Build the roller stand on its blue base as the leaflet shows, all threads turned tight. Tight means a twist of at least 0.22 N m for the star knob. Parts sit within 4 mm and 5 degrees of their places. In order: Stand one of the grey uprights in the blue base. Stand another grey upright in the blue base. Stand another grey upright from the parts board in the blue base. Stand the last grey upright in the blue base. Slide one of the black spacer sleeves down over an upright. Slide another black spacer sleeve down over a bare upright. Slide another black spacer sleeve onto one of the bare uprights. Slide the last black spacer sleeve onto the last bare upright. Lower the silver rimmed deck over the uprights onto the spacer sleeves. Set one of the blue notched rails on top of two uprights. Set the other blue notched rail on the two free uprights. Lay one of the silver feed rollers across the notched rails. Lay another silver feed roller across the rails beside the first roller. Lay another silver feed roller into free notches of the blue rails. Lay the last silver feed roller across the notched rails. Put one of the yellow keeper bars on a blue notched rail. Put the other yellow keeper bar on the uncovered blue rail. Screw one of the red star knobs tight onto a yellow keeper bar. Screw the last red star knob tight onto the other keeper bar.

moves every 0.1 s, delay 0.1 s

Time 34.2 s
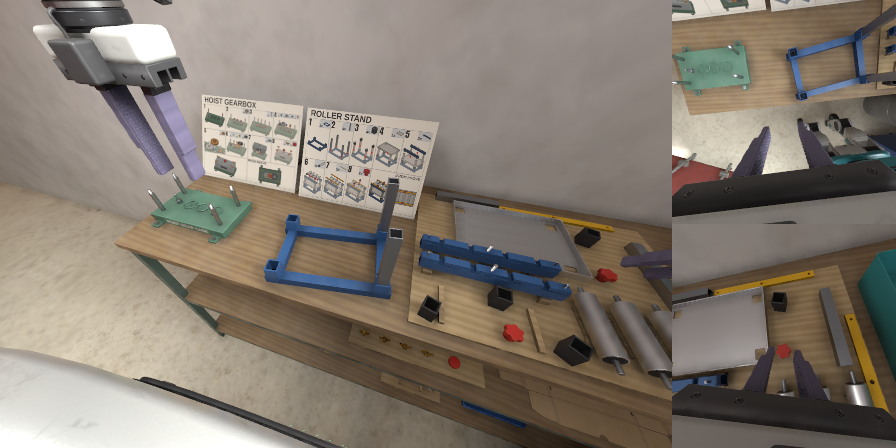C545 R674610321511585551584519450036e631536222 L437549326500600500596500473050e381515288 E515545

R551509487509490485500
R540509491508491487500
R527508494506493490500
R515507497504495493500
R507504499502497495500
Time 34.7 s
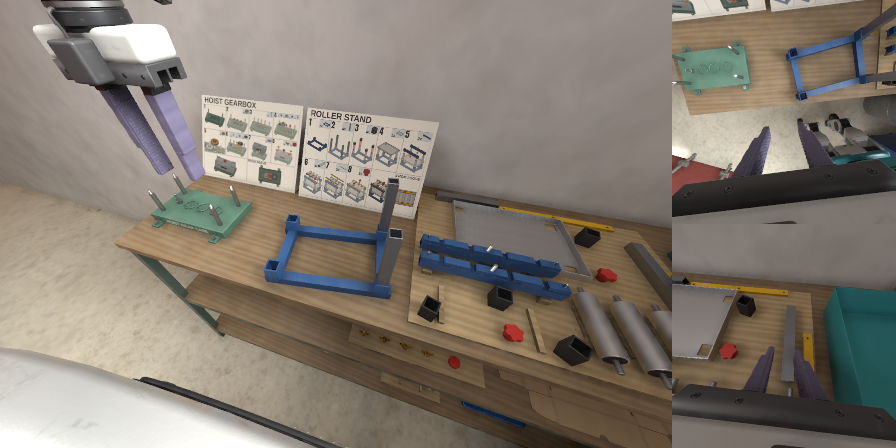C545 R698615315520573566594504467036e631546222 L437549326500600500596500473050e381515288 E515545

R502502500
hold
hold
hold
R500505501
R500511502
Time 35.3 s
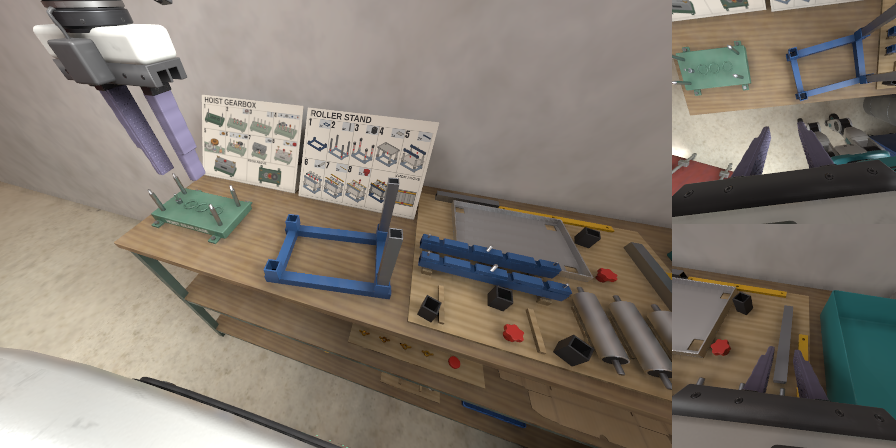C545 R700616315521571568595500470036e631547222 L437549326500600500596500473050e381515288 E515545

R499517502
R500519501
R500516500
R500511500
R500506500
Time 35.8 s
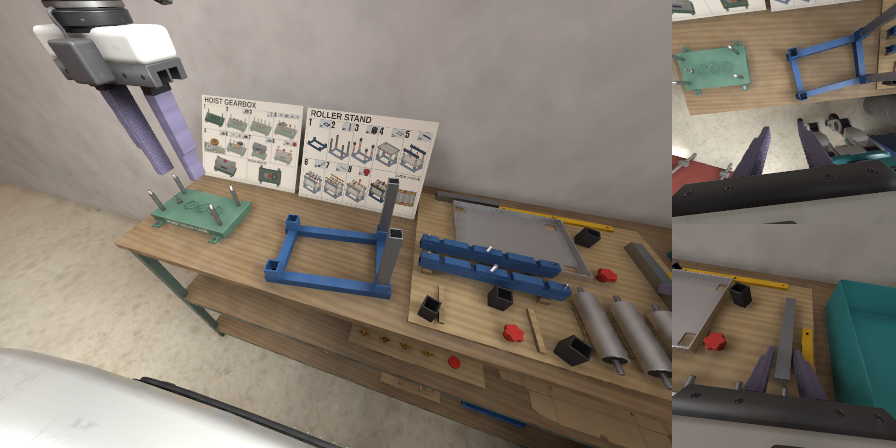C545 R700624315521571567595500470036e629552227 L437549326500600500596500473050e381515287 E515545

R500503500500500500464
hold
hold
R500500500
R500499500
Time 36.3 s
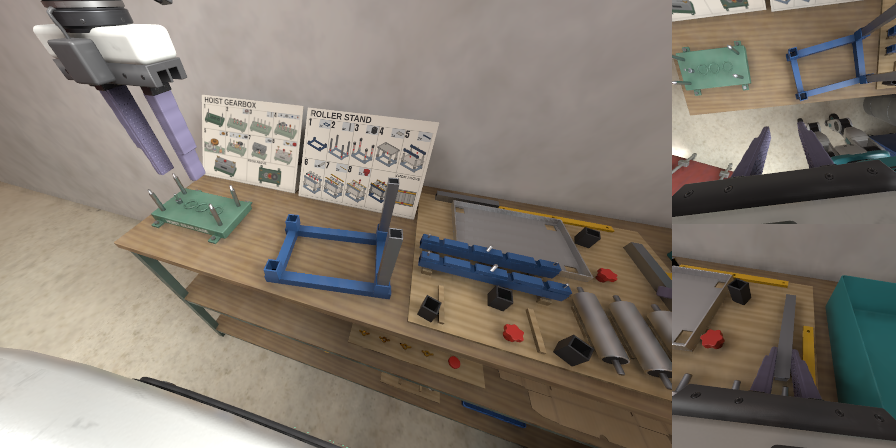C545 R700626315521571568595500470025e628554228 L437549326500600500596500473050e381515288 E515545

R500492500
R499484500
R497477500500501502500
R490474499500502506500
R475472500500503511500
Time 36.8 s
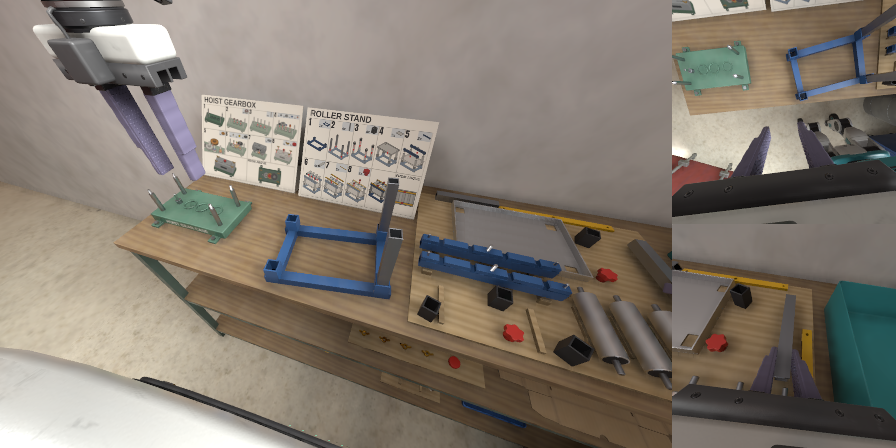C545 R699620315520572566595501469025e630550225 L437549326500600500596500473050e381515287 E515545

R460471500499504514500
R449472500498504515500
R445473501498504516500
R443475502498504517500e501486483 Le500499500
R442476503498504517500
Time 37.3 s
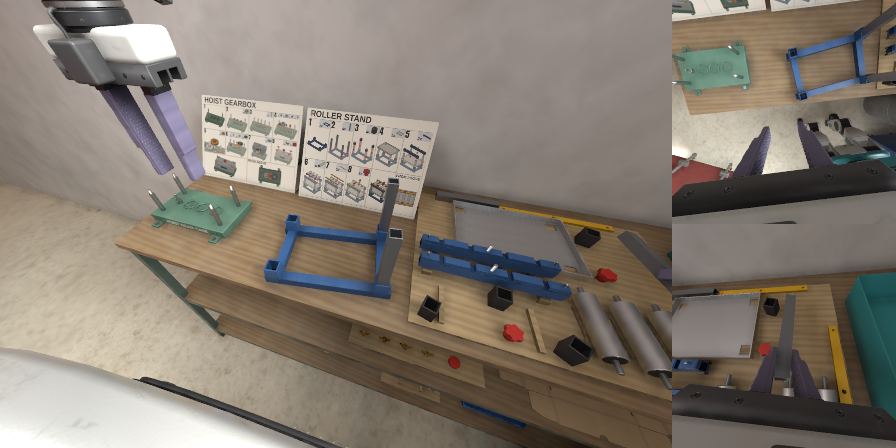C545 R678606315506579561589523462025e633538212 L437549326500600500596500473050e381515288 E515545

R440476504499504518500
R438476505498505518500
R438477506498505518500
R437477507498505519500
R437478506499506519500
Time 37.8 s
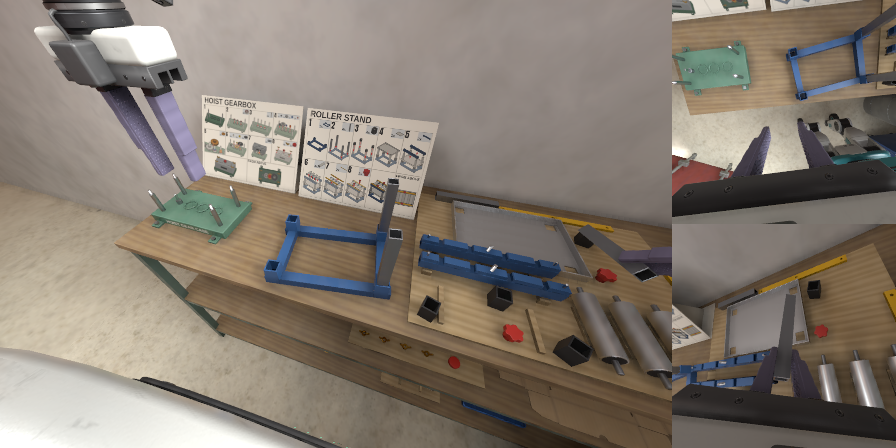C545 R645595317486581557574547452025e633535207 L437550326500600500596500473050e381515287 E515545

R437479507499506519500
R438480506498506519500
R438481507498505519500e499496505
R438482507498506517500e500495506
R437482507497506516500e500496508
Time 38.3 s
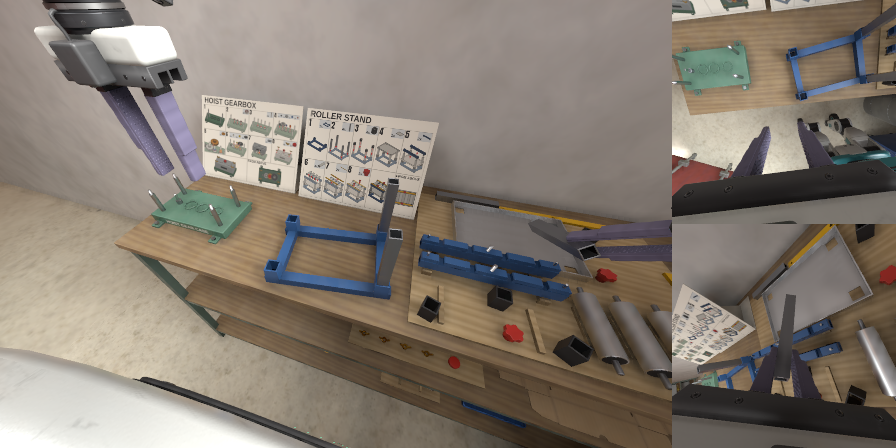C545 R611584320465575556547566442025e633534207 L437549326500600500596500473050e381515287 E515545

R438483506496506516500e499495513
R439485506495506515500
R439485506494506513500
R438486506493505512500
R439487505492505511500
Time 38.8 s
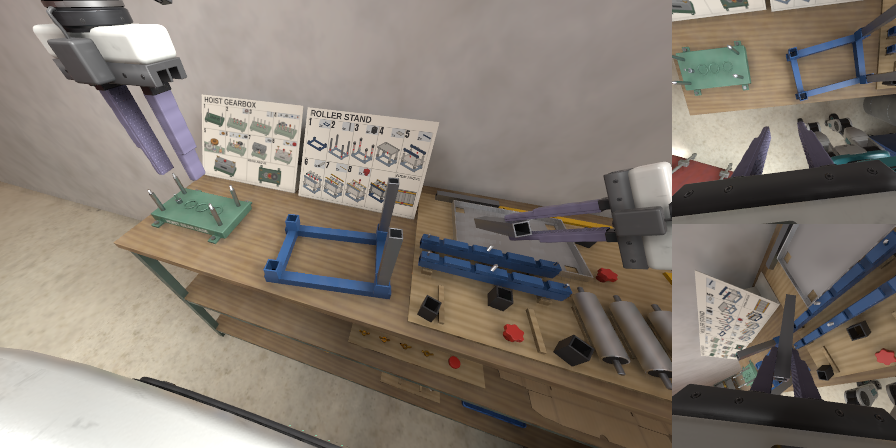C545 R577576324451569554520569431025e632530215 L437549326500600500596500473050e381515287 E515545

R439488505490505509500e491484536
R439490505489504508500e486479541
R439491504489504507500
R439492504488504506500
R439492503488503506500
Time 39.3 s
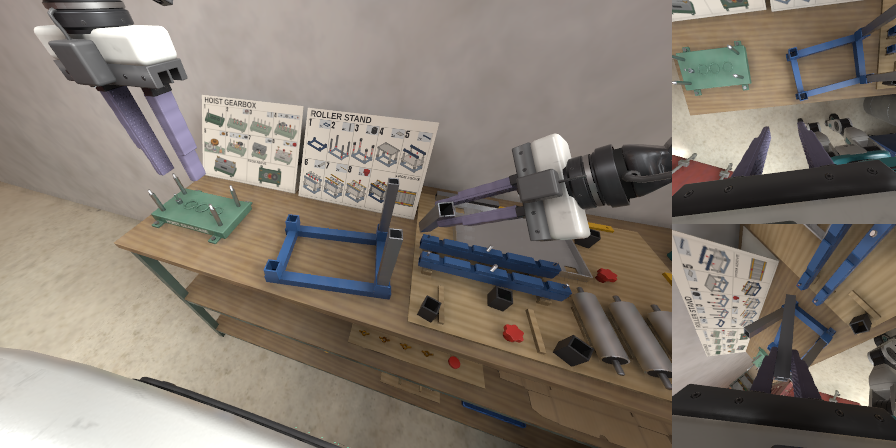C545 R543570326444570544504555417025e626521236 L437549326500600500596500473050e381515287 E515545

R439493503488503506500
R439494503488504506500
R439495503489503506500
R439496503489503505500
R439497502489503505500
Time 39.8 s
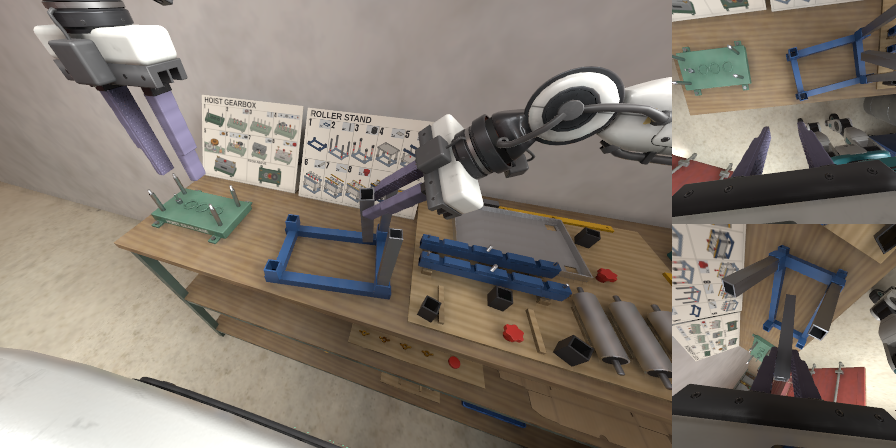C545 R509567328439573530494533406025e608513260 L437549326500600500596500473050e381515287 E515545

R438498501489503506500
R438501501490503506500
R440503501490503505500
R445506500491502504500
R452508499492502504500
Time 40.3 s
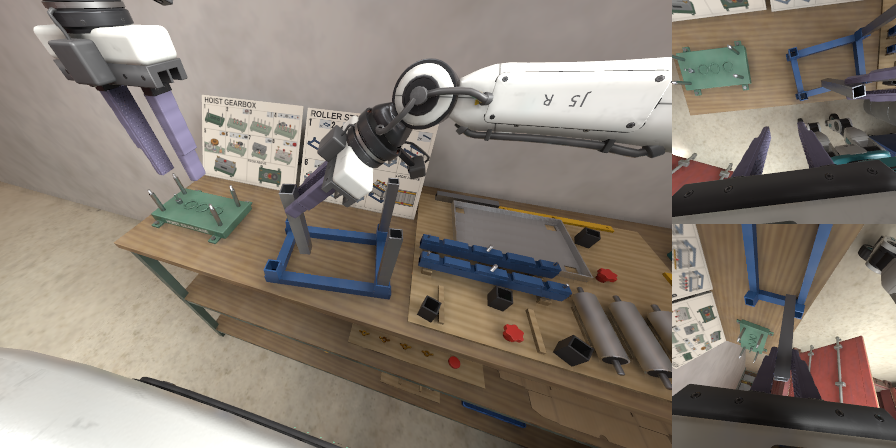C545 R475568328433573517487511401025e583512277 L437549326500600500596500473050e381515287 E515545

R468509500495502504500
R483507500498501502500
R494505501499500501500
R499503500
R501501500
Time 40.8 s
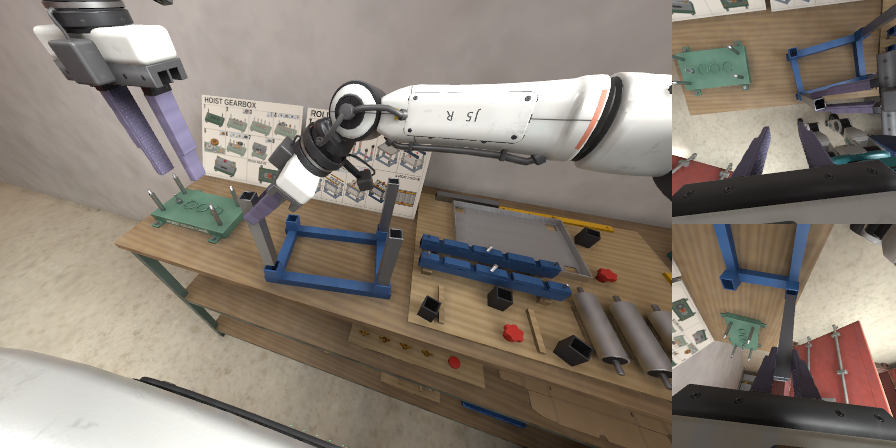C545 R459573328431571511485501401025e570517282 L437549326500600500596500473050e381515287 E515545

R501500500
hold
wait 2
R501501500500501501500
R501503500
R501506500
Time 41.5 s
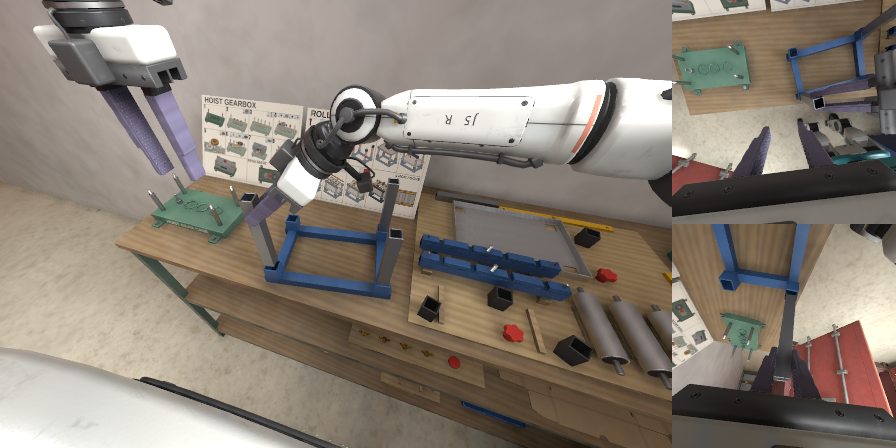C545 R459573328430571512484501401025e570517282 L437549326500600500596500473050e381515287 E515545

R501507499
R501509499
R501510500
R500514500
R500516500
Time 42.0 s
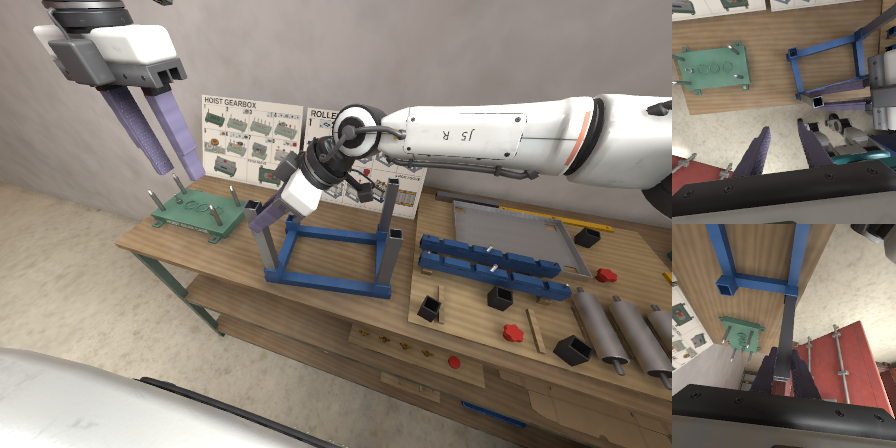C545 R459578328430570512484500401025e571520282 L437549326500600500596500473050e381515287 E515545

R500516500
R500513500
R500508500
R501504500
hold
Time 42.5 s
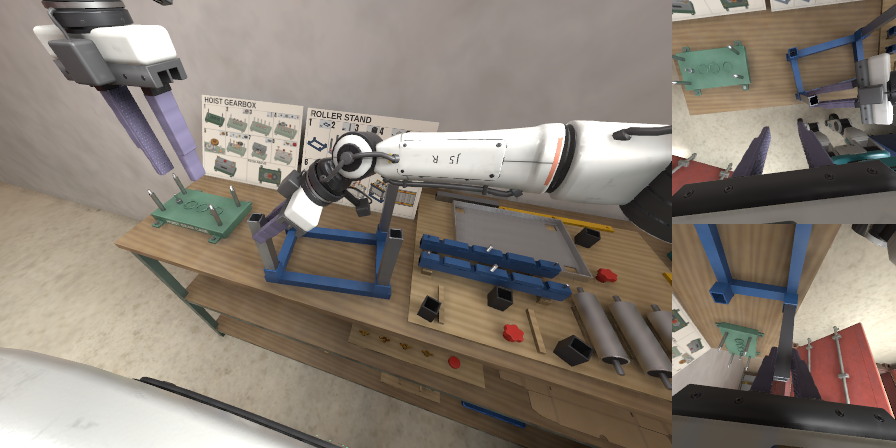C545 R459586328430570512484500401025e570523283 L437549326500600500596500473050e381515287 E515545

hold
hold
R500499500500500500500
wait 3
R500500500500500500520
hold
hold
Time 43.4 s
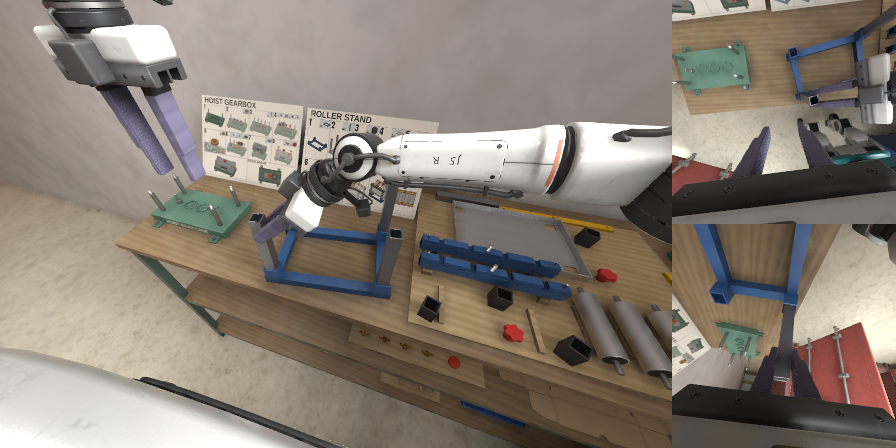C545 R459586328430570512484500401025e570524283 L437549326500600500596500473050e381515287 E515545

hold
hold
hold
hold
R505498499
